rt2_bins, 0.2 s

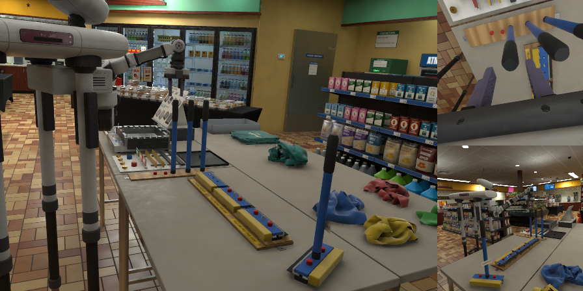R 714 114 413, -1 0 -100, 91 -41 -1, 46. Base. Camera -419 -1160 583, 73 64 -24, 66 -74 6

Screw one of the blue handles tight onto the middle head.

0 127 127 113 128 126 130 149 128 128 128
